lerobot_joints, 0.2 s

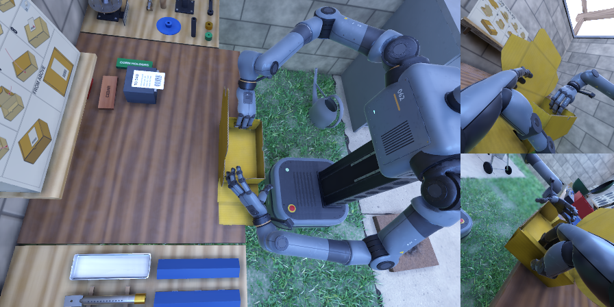R joints 46 60 -48 104 102 -62 -56, 545 -125 810, 10 6 -99, -8 100 5, 8, tips 17 42 122, 25 68 124, 6 66 124, -14 64 121. L joints 5 30 -7 93 129 -58 -28, 516 105 826, -17 -98 -14, -86 21 -46, 96, tips 16 36 107, 32 -130 107, 6 -131 108, -21 -131 104. Torso joints 560. Base. Camera 739 359 1636, -16 -38 -91, -99 3 16
{"right_j1.pos": 46.1, "right_j2.pos": 60.3, "right_j3.pos": -48.5, "right_j4.pos": 104.4, "right_j5.pos": 101.6, "right_j6.pos": -61.6, "right_j7.pos": -55.5, "right_grip.pos": 8, "right_thumb_x.pos": 17.0, "right_thumb_y.pos": 42.5, "right_thumb_z.pos": 122.0, "right_index_x.pos": 25.4, "right_index_y.pos": 67.6, "right_index_z.pos": 124.3, "right_middle_x.pos": 5.6, "right_middle_y.pos": 66.4, "right_middle_z.pos": 124.3, "right_ring_x.pos": -14.1, "right_ring_y.pos": 63.8, "right_ring_z.pos": 121.2, "left_j1.pos": 4.8, "left_j2.pos": 30.0, "left_j3.pos": -6.8, "left_j4.pos": 93.1, "left_j5.pos": 129.2, "left_j6.pos": -57.8, "left_j7.pos": -28.4, "left_grip.pos": 100, "left_thumb_x.pos": 16.4, "left_thumb_y.pos": 36.5, "left_thumb_z.pos": 106.7, "left_index_x.pos": 31.8, "left_index_y.pos": -129.9, "left_index_z.pos": 106.6, "left_middle_x.pos": 5.6, "left_middle_y.pos": -131.4, "left_middle_z.pos": 107.5, "left_ring_x.pos": -20.5, "left_ring_y.pos": -131.1, "left_ring_z.pos": 103.8, "t1.pos": 560.1, "forward.pos": 0.0, "left.pos": 0.0, "turn_left.pos": 0.0}

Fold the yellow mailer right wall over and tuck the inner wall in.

{"right_j1.pos": 46.2, "right_j2.pos": 60.2, "right_j3.pos": -48.5, "right_j4.pos": 104.0, "right_j5.pos": 101.7, "right_j6.pos": -61.7, "right_j7.pos": -55.7, "right_grip.pos": 0, "right_thumb_x.pos": 17.8, "right_thumb_y.pos": 46.5, "right_thumb_z.pos": 120.7, "right_index_x.pos": 25.4, "right_index_y.pos": 63.3, "right_index_z.pos": 123.1, "right_middle_x.pos": 5.6, "right_middle_y.pos": 65.5, "right_middle_z.pos": 124.5, "right_ring_x.pos": -14.1, "right_ring_y.pos": 62.3, "right_ring_z.pos": 120.7, "left_j1.pos": 4.8, "left_j2.pos": 30.4, "left_j3.pos": -7.4, "left_j4.pos": 92.7, "left_j5.pos": 128.9, "left_j6.pos": -57.2, "left_j7.pos": -26.8, "left_grip.pos": 100, "left_thumb_x.pos": 16.5, "left_thumb_y.pos": 37.1, "left_thumb_z.pos": 106.3, "left_index_x.pos": 31.5, "left_index_y.pos": -130.0, "left_index_z.pos": 106.6, "left_middle_x.pos": 5.6, "left_middle_y.pos": -131.4, "left_middle_z.pos": 108.0, "left_ring_x.pos": -20.6, "left_ring_y.pos": -127.8, "left_ring_z.pos": 106.2, "t1.pos": 559.8, "forward.pos": 0.0, "left.pos": 0.0, "turn_left.pos": 0.0}
